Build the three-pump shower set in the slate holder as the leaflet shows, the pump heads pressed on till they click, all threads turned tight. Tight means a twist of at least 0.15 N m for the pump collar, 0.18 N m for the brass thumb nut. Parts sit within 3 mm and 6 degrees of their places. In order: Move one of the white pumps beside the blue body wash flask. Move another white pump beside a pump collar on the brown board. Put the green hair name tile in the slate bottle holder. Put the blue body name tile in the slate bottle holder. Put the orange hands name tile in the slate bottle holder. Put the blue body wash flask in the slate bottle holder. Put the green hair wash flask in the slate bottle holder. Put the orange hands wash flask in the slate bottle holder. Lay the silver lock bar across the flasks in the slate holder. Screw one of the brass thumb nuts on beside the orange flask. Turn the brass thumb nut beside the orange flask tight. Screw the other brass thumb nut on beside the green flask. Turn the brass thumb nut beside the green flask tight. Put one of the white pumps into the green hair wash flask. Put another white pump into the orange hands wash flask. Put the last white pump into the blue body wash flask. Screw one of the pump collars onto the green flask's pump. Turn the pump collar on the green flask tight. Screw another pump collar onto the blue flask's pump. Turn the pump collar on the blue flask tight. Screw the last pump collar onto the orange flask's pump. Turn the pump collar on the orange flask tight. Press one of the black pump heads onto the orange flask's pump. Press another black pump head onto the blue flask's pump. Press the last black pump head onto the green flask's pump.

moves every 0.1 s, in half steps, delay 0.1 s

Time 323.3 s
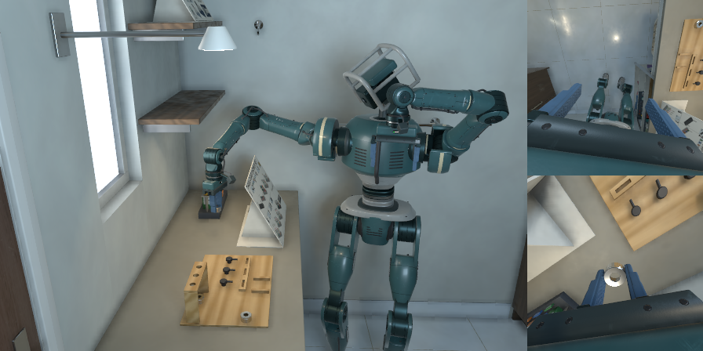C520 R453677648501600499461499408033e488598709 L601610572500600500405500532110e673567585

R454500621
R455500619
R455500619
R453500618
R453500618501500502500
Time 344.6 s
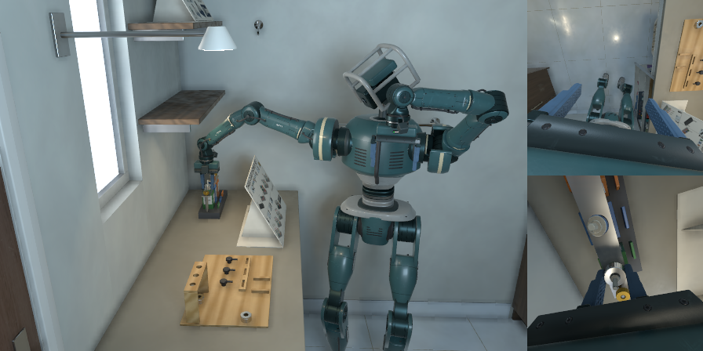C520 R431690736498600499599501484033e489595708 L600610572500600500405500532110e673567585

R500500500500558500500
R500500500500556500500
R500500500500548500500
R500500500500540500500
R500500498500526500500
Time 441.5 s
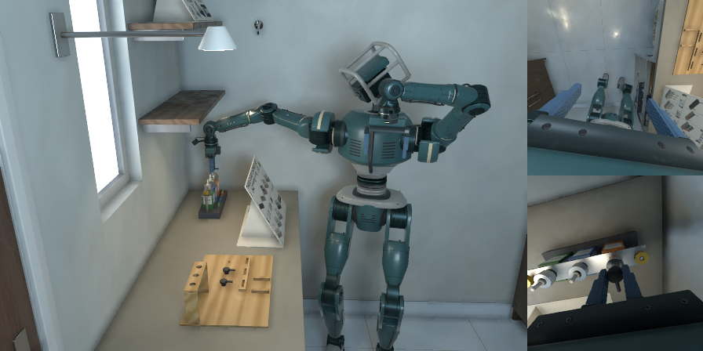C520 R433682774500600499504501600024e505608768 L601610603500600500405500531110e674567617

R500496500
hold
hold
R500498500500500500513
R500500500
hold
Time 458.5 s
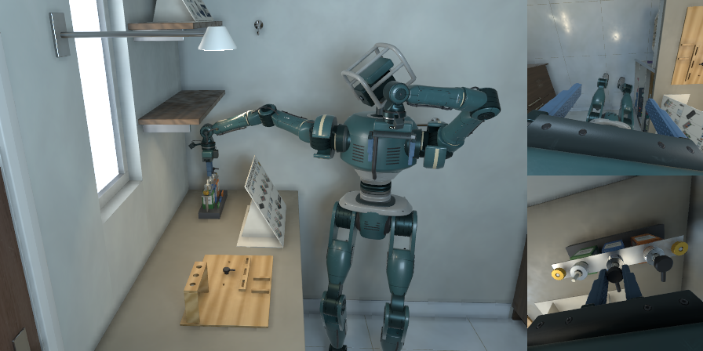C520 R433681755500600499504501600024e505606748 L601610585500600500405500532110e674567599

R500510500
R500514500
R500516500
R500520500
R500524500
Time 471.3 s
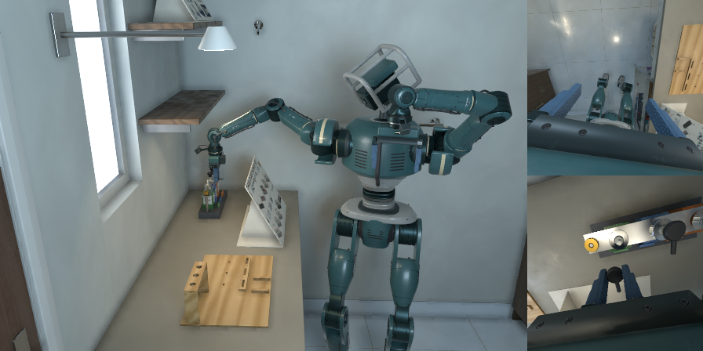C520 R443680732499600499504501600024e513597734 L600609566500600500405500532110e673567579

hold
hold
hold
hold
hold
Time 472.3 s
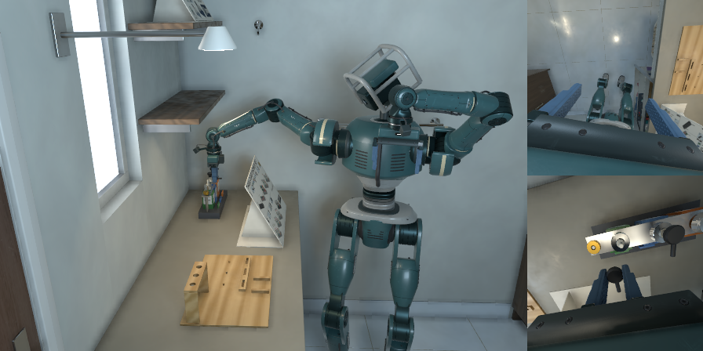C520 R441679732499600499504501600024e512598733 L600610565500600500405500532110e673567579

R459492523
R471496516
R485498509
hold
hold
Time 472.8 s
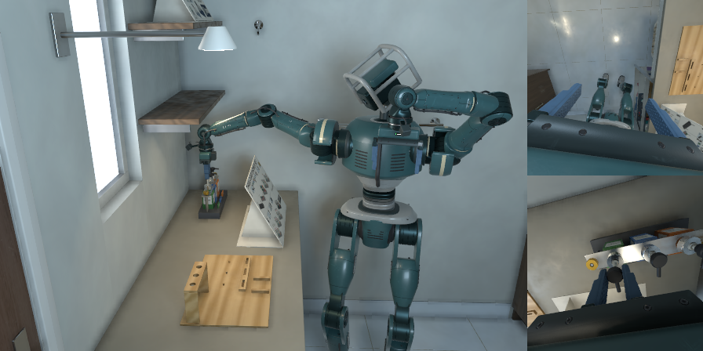C520 R432677737499600499504501600024e505603728 L600610565500600500405500532110e673567579

hold
hold
hold
R500500498
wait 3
R498504500499498489500
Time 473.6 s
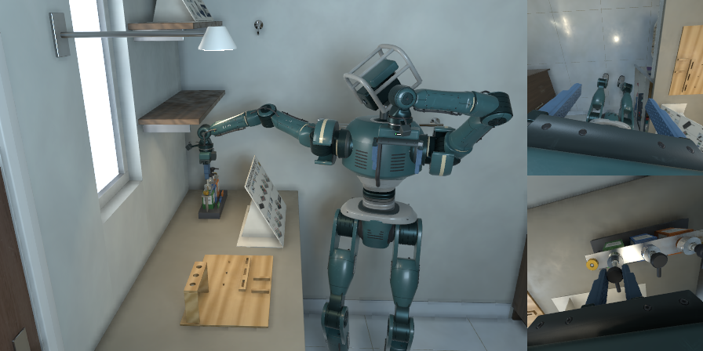C520 R432677737499600499504501600024e505602728 L600610565500600500405500532110e673567579

R498506501499498479500
R496510499500500473500
R498508500500500475500
R499506498499500485500
R500504498
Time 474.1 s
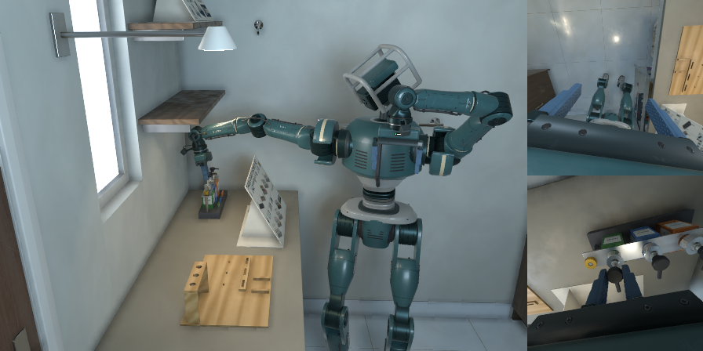C520 R432679737517599498503502600024e494611718 L600610565500600500405500532110e673567579

R504504501
R506502501
R504502501500500508500
R504504501500500516500
R504504501501500523500
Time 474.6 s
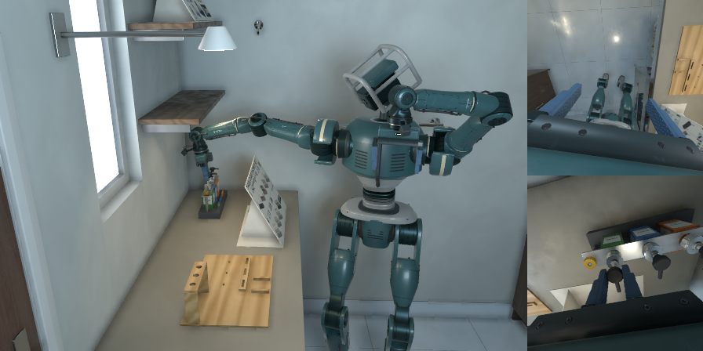C520 R432679737514599499503501600024e495610719 L600610565500600500405500532110e673567579

R502502499500500525500
R500502498500500516500
R500502498499500506500
R498502500
R498504500
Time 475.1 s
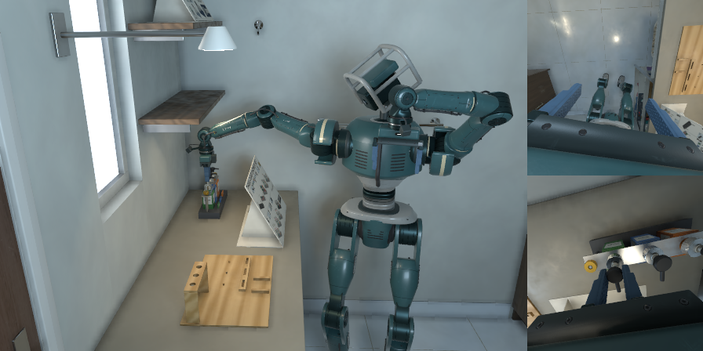C520 R432680737499600499503501600024e504603728 L600610565500600500405500532110e673567579

hold
hold
hold
R498504500
R498508500
R500514500
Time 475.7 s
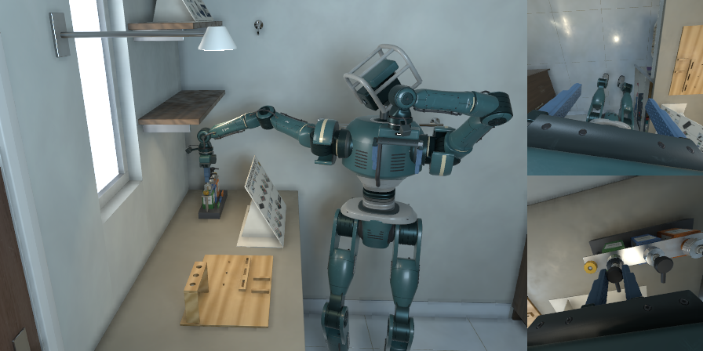C520 R432681737500600499503501600024e503604727 L600610565500600500405500532110e673567579

R500516500
R500522500
R498526500
hold
hold
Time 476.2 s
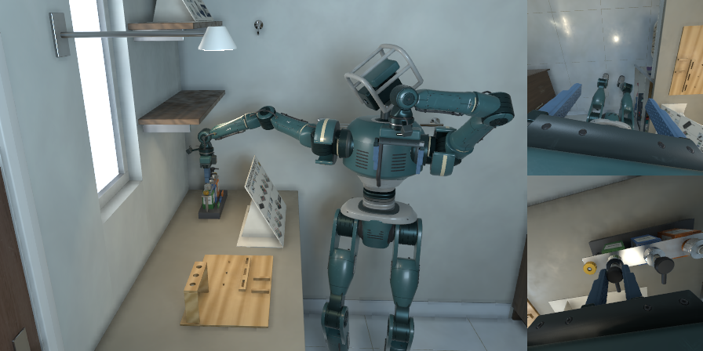C520 R432682737498600499503501600024e503605727 L601610565500600500405500532110e673567578

R498518500
R498510500
R499502498
R500496498
R500494500500500500500
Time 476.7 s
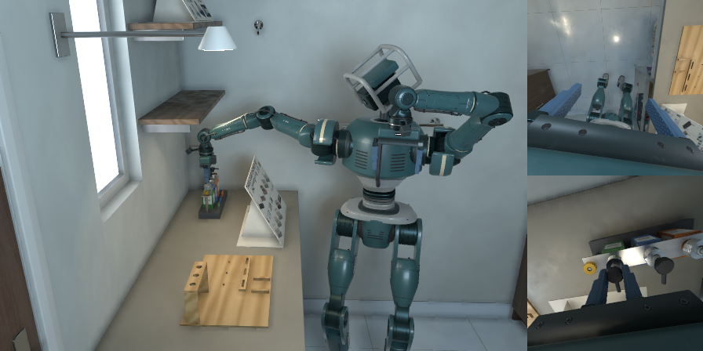C520 R432682737499600499503501600024e503604727 L600610565500600500405500532110e673567579

hold
hold
R500496500500500500513
R500500500
Re501506502
R500502498500500500533
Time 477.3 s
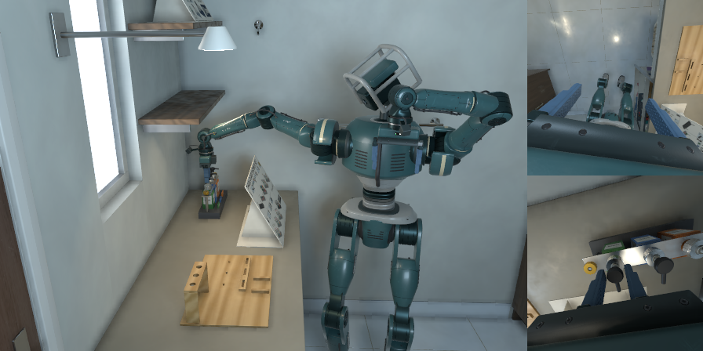C520 R432681737499600499503501600037e503604727 L600610565500600500405500532110e673567579

R500494500
R500484500
R507472498
R516466492
R533468483
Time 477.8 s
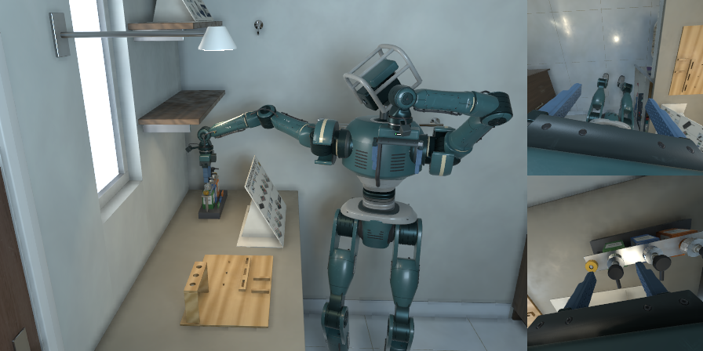C520 R433678736499600499503501600070e505603728 L600610565500600500405500532110e673567579

R549476475
R561482470
R563488468e553466526
R550494473
R533498483
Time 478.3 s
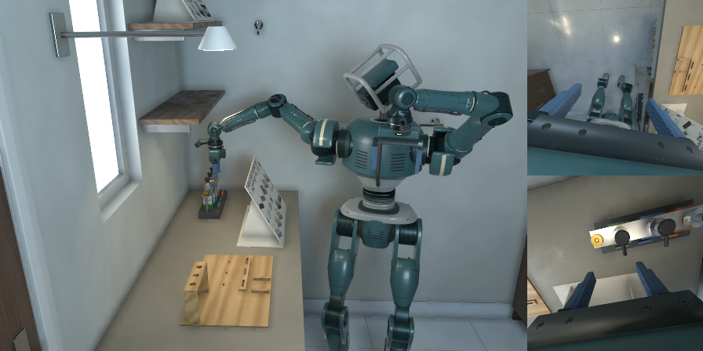C520 R446672730499600499503501600070e517592734 L600610565500600500405500532110e673567579

R515498491
hold
R500500500
hold
hold
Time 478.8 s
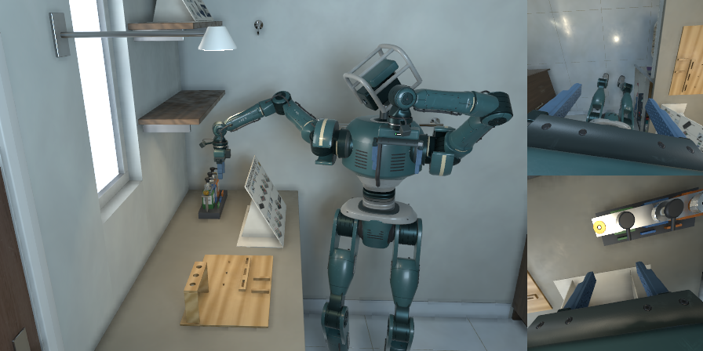C520 R450672727499600499503501600070e520590735 L600610565500600500405500532110e673567578

hold
hold
hold
hold
hold
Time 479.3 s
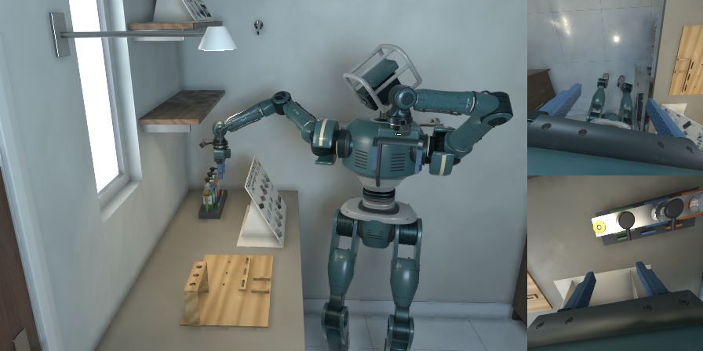C520 R450672727499600499503501600070e520590735 L600610565500600500405500532110e673567578

done
